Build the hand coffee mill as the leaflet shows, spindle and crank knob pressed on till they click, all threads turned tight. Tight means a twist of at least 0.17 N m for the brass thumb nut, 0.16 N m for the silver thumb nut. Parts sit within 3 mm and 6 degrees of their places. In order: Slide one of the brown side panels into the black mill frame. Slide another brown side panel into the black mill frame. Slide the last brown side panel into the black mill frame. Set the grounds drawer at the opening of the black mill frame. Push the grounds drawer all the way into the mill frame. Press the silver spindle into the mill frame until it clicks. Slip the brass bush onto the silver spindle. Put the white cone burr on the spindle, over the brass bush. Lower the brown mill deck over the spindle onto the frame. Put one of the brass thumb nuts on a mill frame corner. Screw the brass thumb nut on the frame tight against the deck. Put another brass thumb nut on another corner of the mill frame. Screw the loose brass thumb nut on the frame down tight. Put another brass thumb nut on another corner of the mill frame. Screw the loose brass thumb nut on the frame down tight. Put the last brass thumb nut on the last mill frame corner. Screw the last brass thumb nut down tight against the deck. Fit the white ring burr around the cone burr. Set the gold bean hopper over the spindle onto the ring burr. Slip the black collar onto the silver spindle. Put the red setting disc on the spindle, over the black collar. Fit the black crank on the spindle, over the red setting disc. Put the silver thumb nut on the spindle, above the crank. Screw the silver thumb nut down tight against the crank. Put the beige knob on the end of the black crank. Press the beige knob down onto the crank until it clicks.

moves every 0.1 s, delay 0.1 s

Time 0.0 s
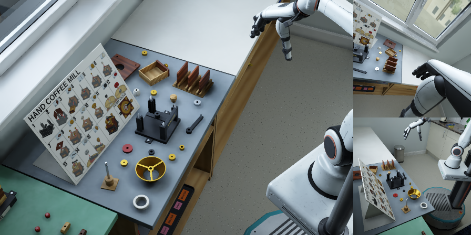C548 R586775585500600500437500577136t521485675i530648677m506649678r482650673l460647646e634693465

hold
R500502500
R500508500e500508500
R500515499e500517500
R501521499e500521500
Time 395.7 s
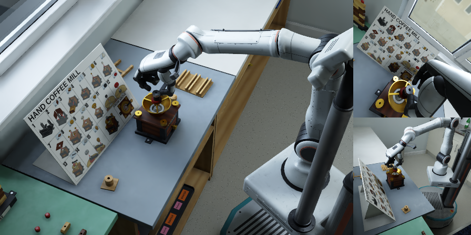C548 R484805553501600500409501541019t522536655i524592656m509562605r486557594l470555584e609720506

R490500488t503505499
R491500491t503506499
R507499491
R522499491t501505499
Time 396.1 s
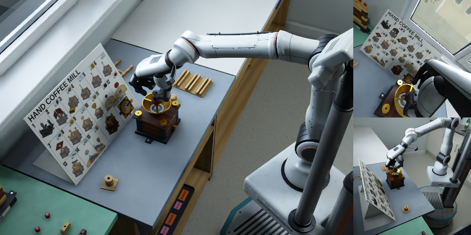C548 R480805548501600500409500541017t525539655i525593656m509562605r486557594l470555584e610720505

R519498494t500501500
R507499498t499498500
hold
hold
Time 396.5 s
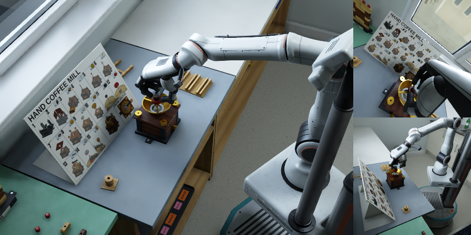C548 R486805546500600500409500541016t525541654i525593656m509562605r486557594l470555584e614720504

R503499506
R506499512
R508499514
R510500514
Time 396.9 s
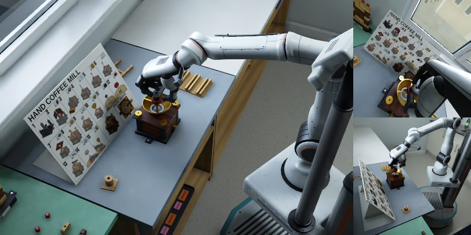C548 R487805549500600500409500540018t524540654i525597657m509562605r486557594l470555584e614720504

R513500512500501500500
R511500509i500494498
R496500509i500493498
R481500509
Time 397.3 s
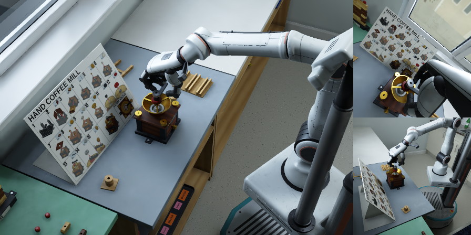C548 R490805554500600500409500541018t524539654i524595657m509562605r486557594l470555584e614720504

R481500501i500499499
R490499491500500500500i500501500
R494498486i500502501
R493499486
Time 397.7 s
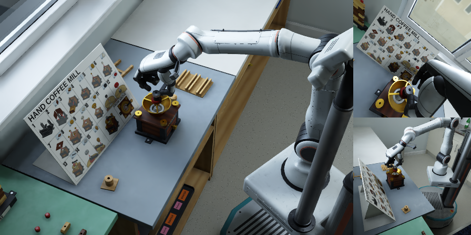C548 R484805553501600500409501541020t522536655i524592656m509562605r486557594l470555584e609720506

R491500489t503505499
R492500491t503506499
R506499491t502506499
R521498491t501505499
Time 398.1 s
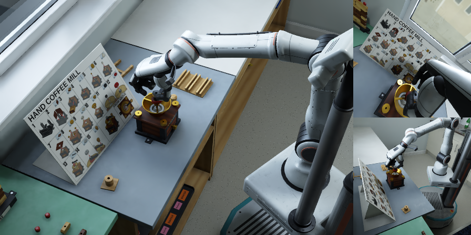C548 R481805548501600500409501541017t525539655i525594657m509562605r486557594l470555584e609720506

R521498499t499500500
R513499509t499498500
R508500513
R510500514
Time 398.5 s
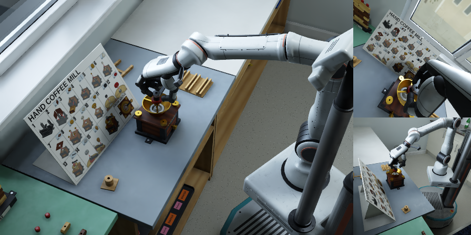C548 R487805549500600500409500541018t525540654i524597658m509562605r486557594l470555584e614720504

R513501512i500495498
R511501510
R496500510i500493498
R481500509
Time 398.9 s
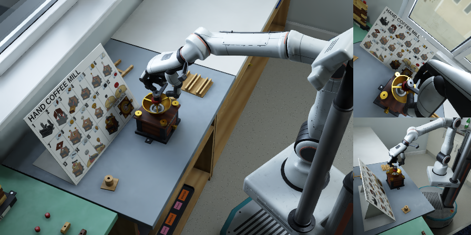C548 R490805554500600500409501541017t524539654i524595656m509562605r486557594l470555584e614720504

R481500501i500499500
R489499491i500501500
R494498487i500502500
R493499487
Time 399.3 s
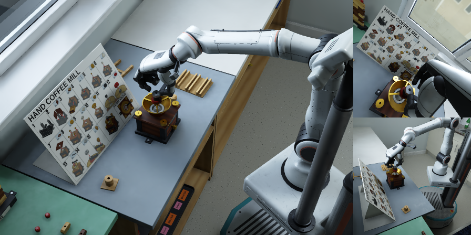C548 R484805553501600500409501541020t522536655i524593656m509562605r486557594l470555584e609720506

R491500488t503505499
R491500490t503506499
R506499491t502506499
R522498492t501505499
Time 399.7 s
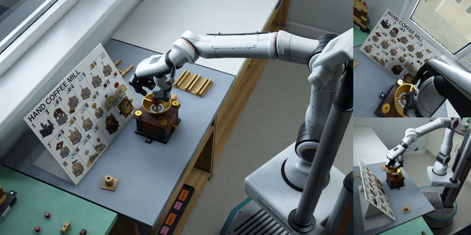C548 R480805548501600500409501541017t525539655i524594656m509562605r486557594l470555584e609720506

R522498499t499500500
R513499508t499498500
R508500514
R510501515i499496499
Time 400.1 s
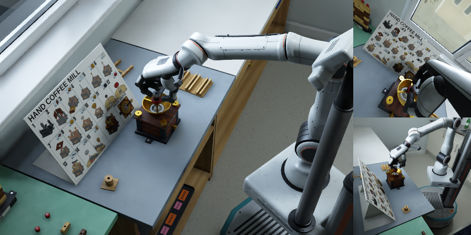C548 R487805549500600500409500541018t525540654i524597657m509562605r486557594l470555584e614720504

R513501512i500495499
R511501509i500494499
R496500510i501493499
R481500509i501494499
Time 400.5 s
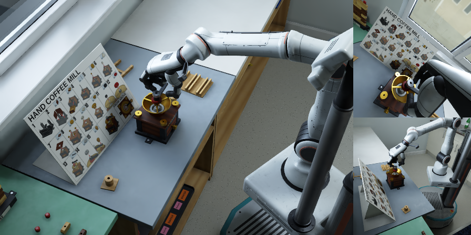C548 R490805554500600500409500541017t525539654i524595657m509562605r486557594l470555584e613720505

R481500501i500499500
R490499492i500502500
R494498487t501501500
R493499486t502503500
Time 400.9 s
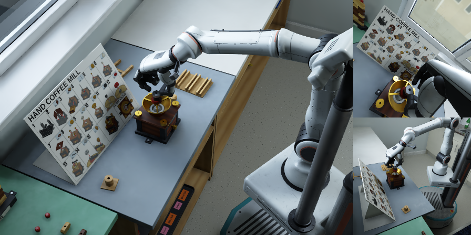C548 R484805553501600500409501541019t522536655i524593656m509562605r486557594l470555584e609720506

R490500488t503505499
R492500491
R506499491t502506499
R521498491t501505499
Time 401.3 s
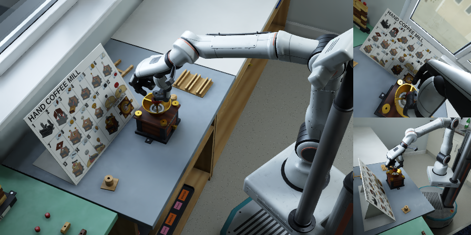C548 R481805548501600500409501541017t525539655i524593656m509562605r486557594l470555584e609720506

R519499494t500501500
Rt499498500
R501500500
hold
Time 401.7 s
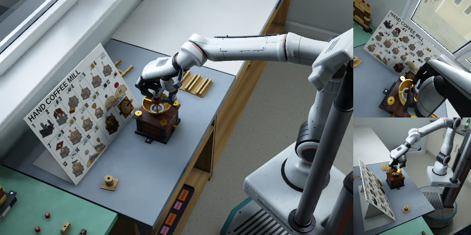C548 R486805546500600500409500541016t525541654i524593656m509562605r486557594l470555584e614720504

R502499501
R504499506
R506499511
R508499514
